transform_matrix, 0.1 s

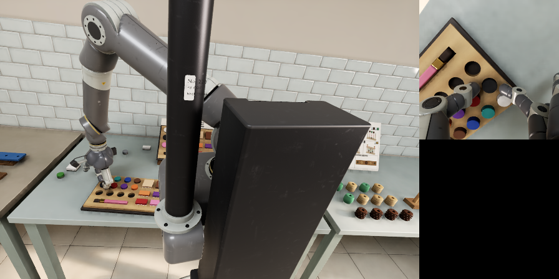R 437 404 46, 4 3 -100, 86 51 5, 34, tips 0 -30 175, 30 113 167, 0 28 178, -30 110 167. Base. Camera -347 206 689, 84 -27 -48, -24 -96 11
matrix: -0.509 0.859 0.042 0.437 0.861 0.509 0.026 0.404 0.001 0.049 -0.999 0.046; gripper: 0.034; thumb: 0.000 -0.030 0.175; index: 0.030 0.113 0.167; middle: 0.000 0.028 0.178; ring: -0.030 0.110 0.167
base: 0.000 0.000 0.000

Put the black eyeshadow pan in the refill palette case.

matrix: -0.509 0.860 0.043 0.439 0.861 0.509 0.027 0.406 0.001 0.051 -0.999 0.052; gripper: 0.041; thumb: 0.000 -0.036 0.176; index: 0.030 0.118 0.163; middle: 0.000 0.030 0.178; ring: -0.030 0.116 0.163
